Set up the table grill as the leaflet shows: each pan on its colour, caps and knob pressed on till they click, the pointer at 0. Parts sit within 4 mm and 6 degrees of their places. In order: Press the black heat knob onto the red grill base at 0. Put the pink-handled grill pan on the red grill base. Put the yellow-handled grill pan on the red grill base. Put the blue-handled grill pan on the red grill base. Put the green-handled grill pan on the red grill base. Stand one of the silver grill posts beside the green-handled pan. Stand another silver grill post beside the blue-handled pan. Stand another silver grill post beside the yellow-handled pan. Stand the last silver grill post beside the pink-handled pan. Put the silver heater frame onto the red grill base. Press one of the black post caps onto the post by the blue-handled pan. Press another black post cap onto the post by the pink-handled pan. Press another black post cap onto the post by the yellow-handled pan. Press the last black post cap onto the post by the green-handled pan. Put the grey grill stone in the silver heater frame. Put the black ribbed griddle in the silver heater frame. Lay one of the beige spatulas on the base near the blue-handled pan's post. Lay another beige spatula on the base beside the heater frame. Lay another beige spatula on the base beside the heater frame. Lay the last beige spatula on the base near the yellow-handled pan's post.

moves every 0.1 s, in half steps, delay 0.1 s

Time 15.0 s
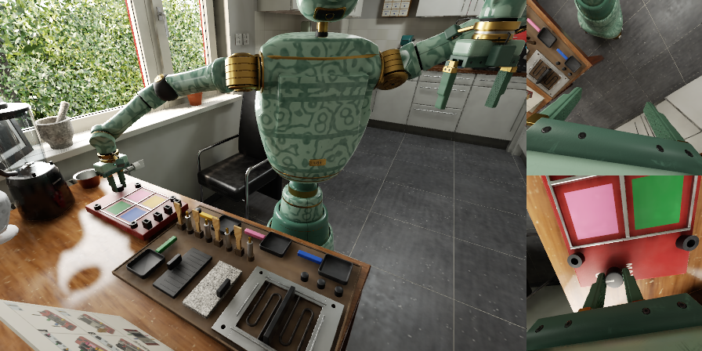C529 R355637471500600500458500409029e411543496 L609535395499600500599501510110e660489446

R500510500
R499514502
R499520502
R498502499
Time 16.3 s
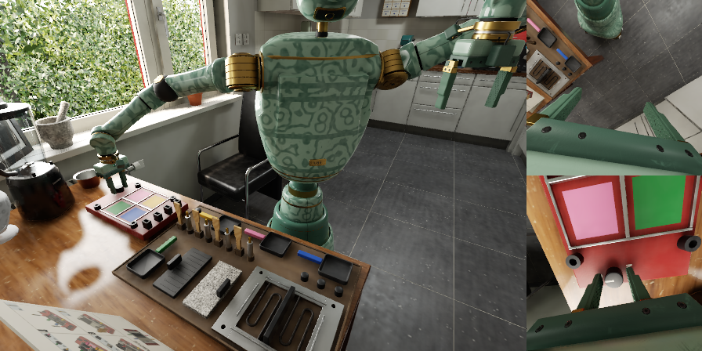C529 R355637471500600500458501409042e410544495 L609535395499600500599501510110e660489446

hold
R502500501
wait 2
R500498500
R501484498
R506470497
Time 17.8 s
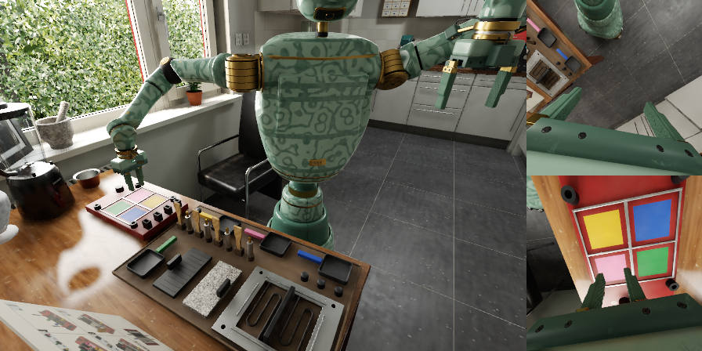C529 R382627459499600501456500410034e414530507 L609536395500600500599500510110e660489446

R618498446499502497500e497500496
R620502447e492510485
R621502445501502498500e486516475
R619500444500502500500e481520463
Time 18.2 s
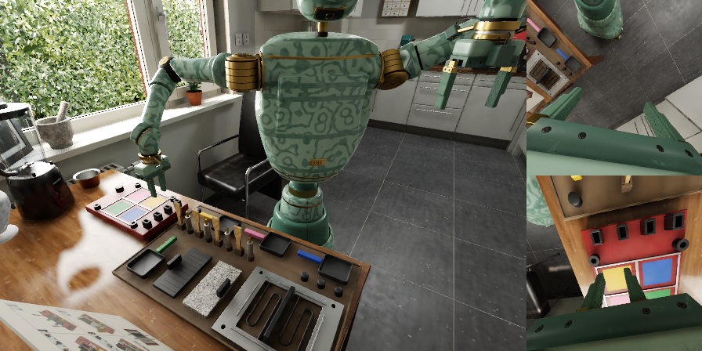C529 R407627447500600500455500411034e414530507 L609536395500600500599501510110e660489446

R617498444498502499500e471508435
R616500445e460490398
R617500448e459480366
R620500447501502498500e469486347
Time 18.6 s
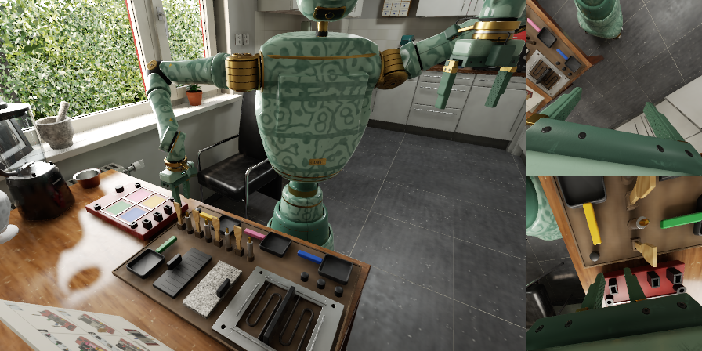C529 R432627436499600500454500411034e408531493 L609535396500600500599501510110e660489446

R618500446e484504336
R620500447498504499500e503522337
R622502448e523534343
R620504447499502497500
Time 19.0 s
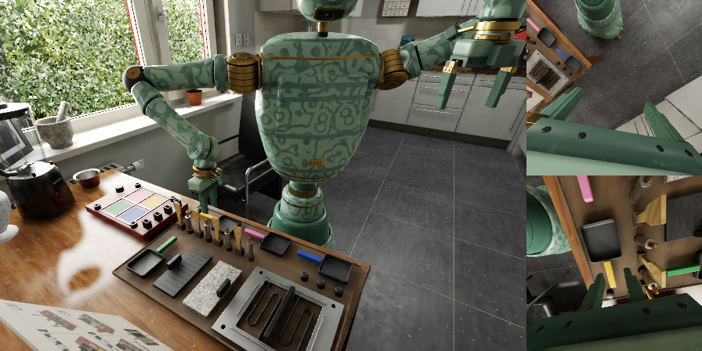C529 R457627425499600500453500412034e404532459 L609535395500600500599500510110e660489446

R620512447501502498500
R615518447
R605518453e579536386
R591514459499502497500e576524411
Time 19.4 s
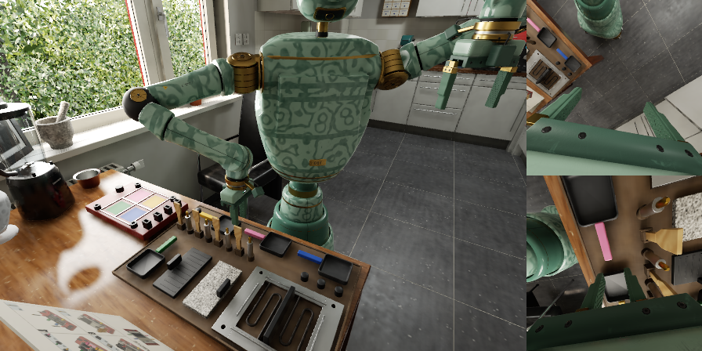C529 R482630414499600501452500413034e416541427 L609536395500600500599500510110e660489446

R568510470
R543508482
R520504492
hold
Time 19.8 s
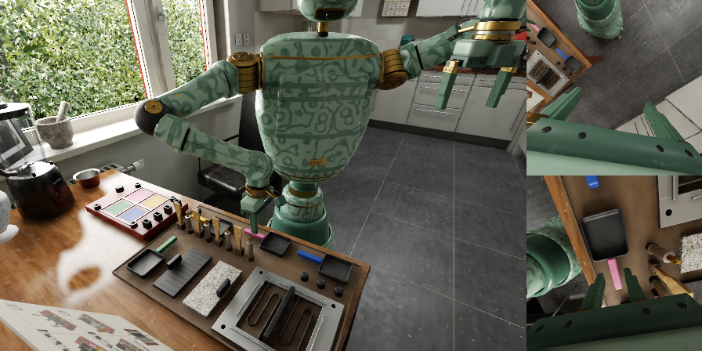C529 R494633408500600501451501413034e429545413 L609536395499600500599501510110e660489446

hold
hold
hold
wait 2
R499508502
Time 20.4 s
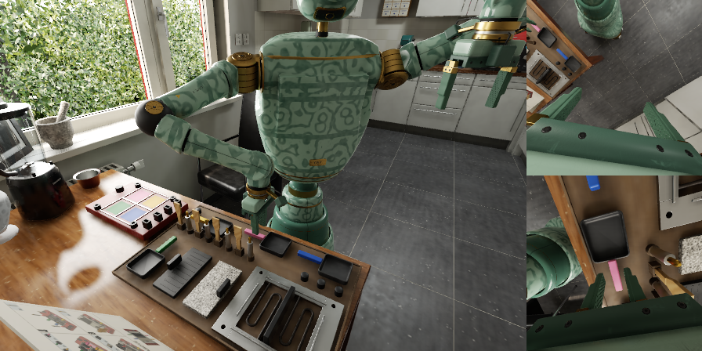C529 R495633408500600500451500413034e430546412 L609536395499600500599501510110e660489446

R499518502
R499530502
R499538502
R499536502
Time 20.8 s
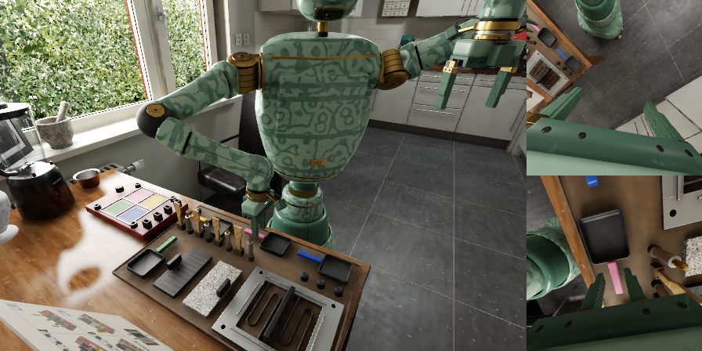C529 R494636408500600501451501413034e430548412 L609535395499600500599501510110e660489446

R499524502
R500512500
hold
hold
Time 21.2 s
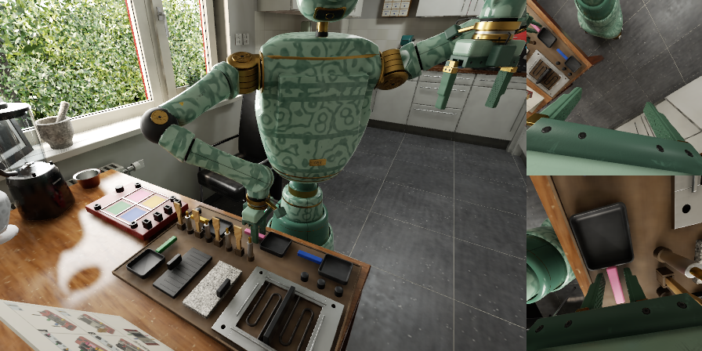C529 R494642408500600501451501413034e432551413 L609535395499600500599501510110e660489446

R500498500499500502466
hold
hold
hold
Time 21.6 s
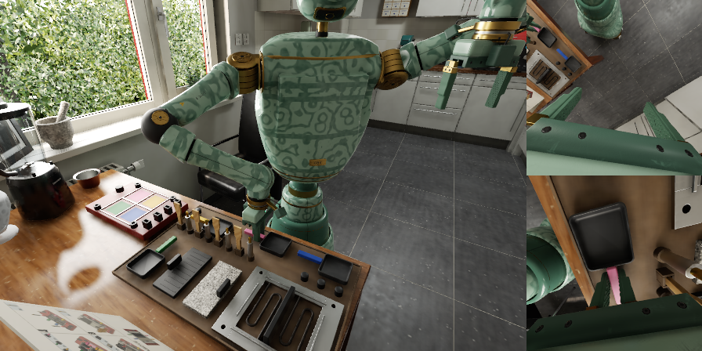C529 R494642408499600500451500413015e432551412 L609535395499600500599501510110e660489446

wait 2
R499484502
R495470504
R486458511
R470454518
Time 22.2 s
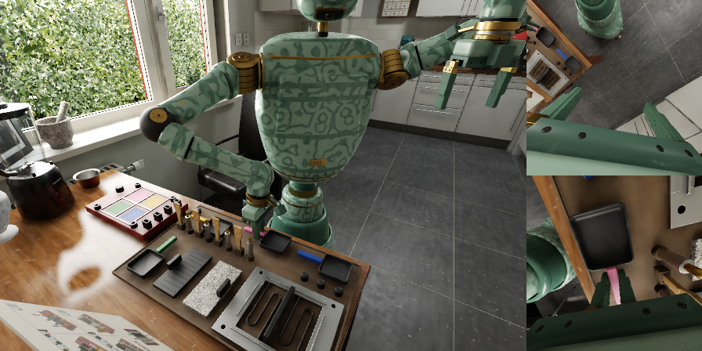C529 R494639409499600500451500413015e431550413 L609536395499600500599501510110e660489446

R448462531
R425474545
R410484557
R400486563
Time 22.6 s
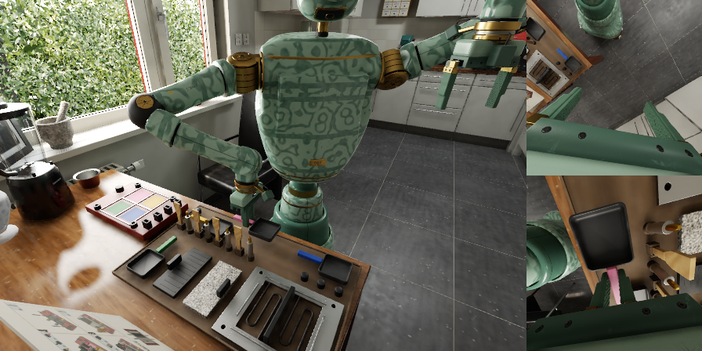C529 R483631415500600500451500413015e420543422 L609536395499600500599501510110e660489446

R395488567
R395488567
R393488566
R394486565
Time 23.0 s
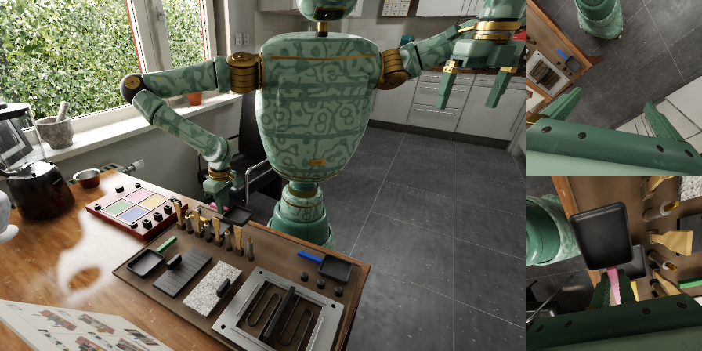C529 R462629428500600500451500413015e406534451 L609536395499600500599501510110e660489446

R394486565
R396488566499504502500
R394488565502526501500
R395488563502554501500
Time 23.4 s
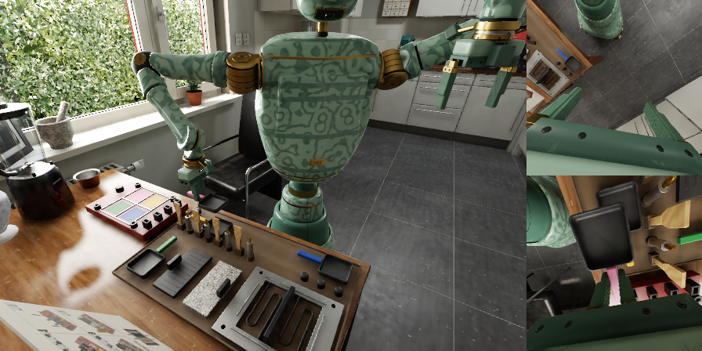C529 R440626442500600500450500413015e405521481 L609535395499600500599501510110e660489446

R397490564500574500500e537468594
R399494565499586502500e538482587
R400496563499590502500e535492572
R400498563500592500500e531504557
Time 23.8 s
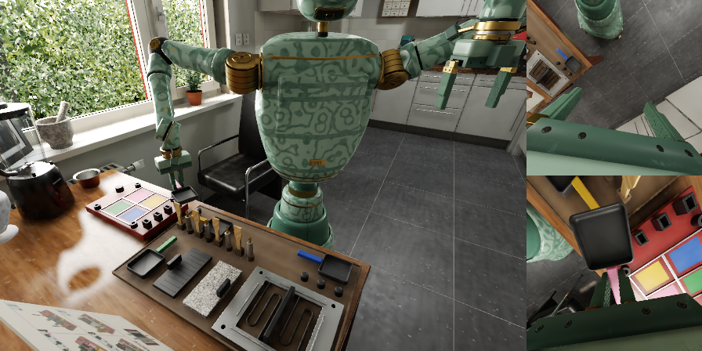C529 R418624455500600500415500448015e412514501 L609536395499600500599501510110e660489446

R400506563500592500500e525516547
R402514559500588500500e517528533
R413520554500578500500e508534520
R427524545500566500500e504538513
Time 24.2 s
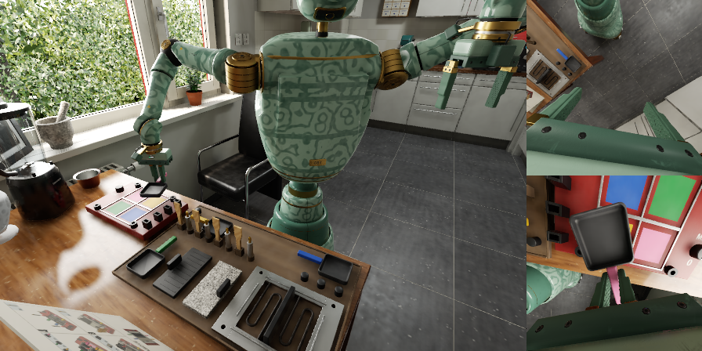C529 R397626468500600501401500512015e417517511 L609535395499600500599501510110e660489446

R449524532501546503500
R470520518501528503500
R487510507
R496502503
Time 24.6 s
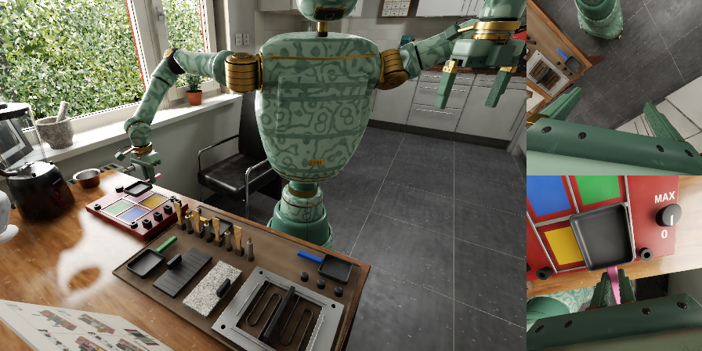C529 R385631475500600500412500548015e418523513 L609535395499600500599501510110e660489446

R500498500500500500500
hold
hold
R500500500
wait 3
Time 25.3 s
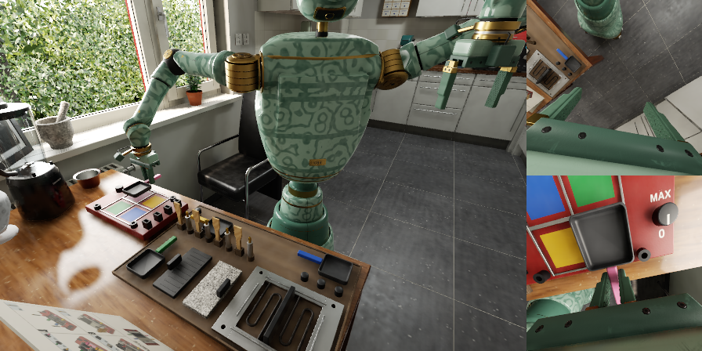C529 R385631475500600501413500549015e417524512 L609535395499600500599501510110e660489446

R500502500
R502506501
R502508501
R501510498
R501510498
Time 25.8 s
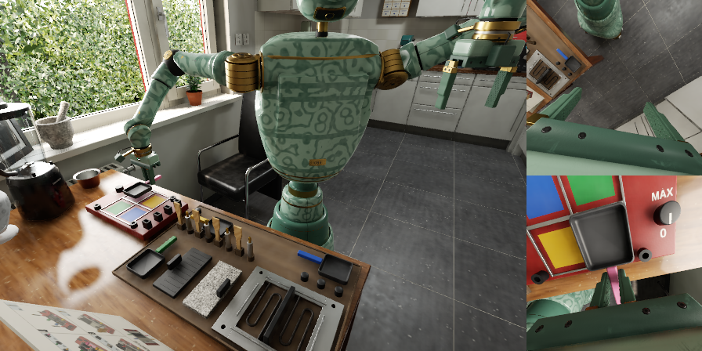C529 R385633476500600501413500549015e417525512 L609535395499600500599501510110e660489446

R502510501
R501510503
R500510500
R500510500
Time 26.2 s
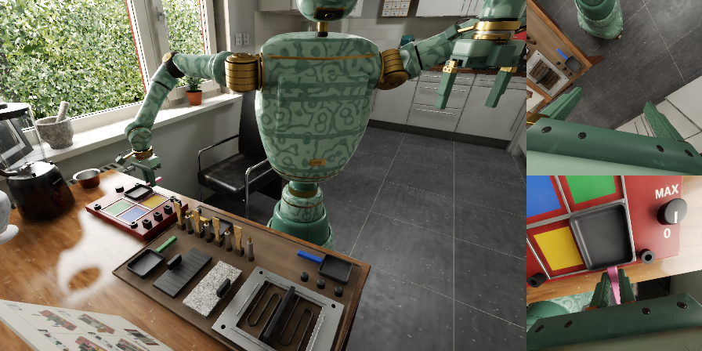C529 R385635475500600501413500549015e417526511 L609535395499600500599501510110e660489446

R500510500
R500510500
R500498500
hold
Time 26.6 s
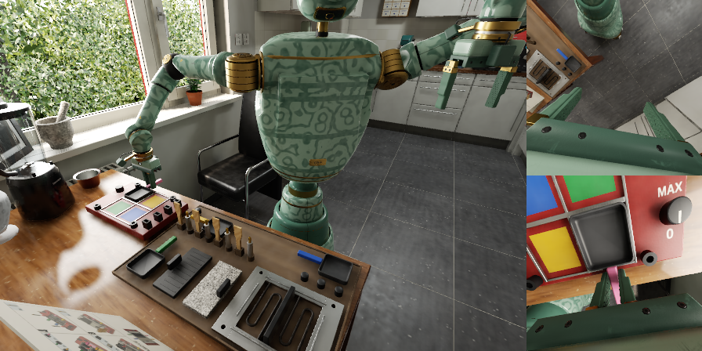C529 R385637475500600500413500549015e416528511 L609535395499600500599501510110e660489446

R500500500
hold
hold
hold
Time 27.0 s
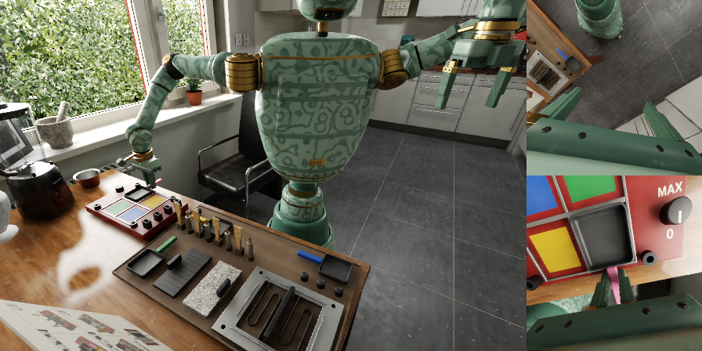C529 R385637475500600501413500549015e416527511 L609536395499600500599501510110e660489446

R500500500500500500514
hold
hold
hold
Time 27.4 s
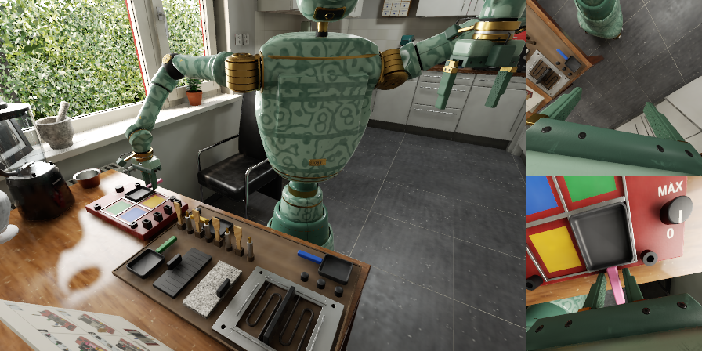C529 R385637475500600501413500549029e416527511 L609535395499600500599501510110e660489446

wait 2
R500484500
R504468497500498500500
R514460491501492498500
R526460484501484498505
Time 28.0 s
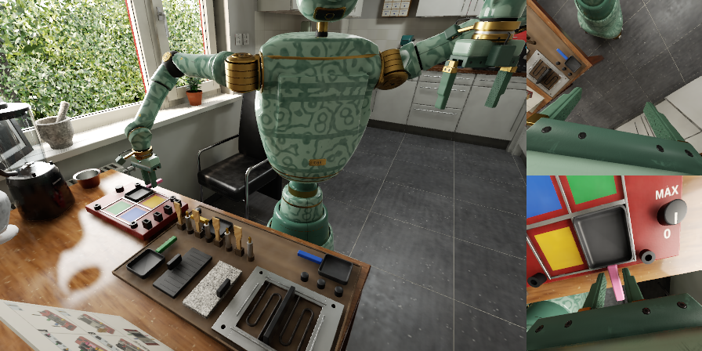C529 R385634475500600501412500548029e417525511 L608535395499600500599501510110e660489446

R549470467500468500500
R572480452500452500500e497474492
R590490439500440500500e489484478
R602496433500434500500e480488465
